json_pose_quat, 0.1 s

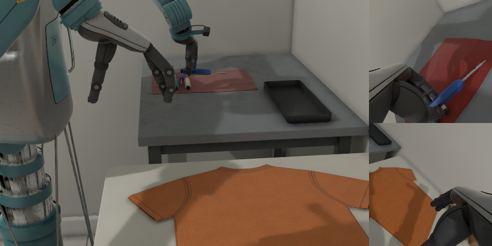R 332 -460 1073, 0 0 -100, 100 0 0, 96, tips 15 -12 123, 21 106 124, 4 106 125. L 486 276 893, 0 0 -100, -27 -96 0, 14, tips 15 -31 125, 21 -59 126, 4 -60 125. Base. Camera 372 -1208 1330, 6 92 -38, 100 -7 -3
{"right": {"position": [0.332, -0.460, 1.073], "rotation": [0.000, -0.707, -0.707, 0.000], "gripper": 0.096, "thumb": [0.015, -0.012, 0.123], "index": [0.021, 0.106, 0.124], "middle": [0.004, 0.106, 0.125]}, "left": {"position": [0.486, 0.276, 0.893], "rotation": [0.001, -0.991, 0.136, 0.002], "gripper": 0.014, "thumb": [0.015, -0.031, 0.125], "index": [0.021, -0.059, 0.126], "middle": [0.004, -0.060, 0.125]}, "base": [0.000, 0.000, 0.000]}

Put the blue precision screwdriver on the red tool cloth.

{"left": {"position": [0.489, 0.316, 0.893], "rotation": [0.001, -0.956, 0.294, 0.001], "gripper": 0.001, "thumb": [0.016, -0.040, 0.122], "index": [0.020, -0.053, 0.124], "middle": [0.004, -0.057, 0.124]}}
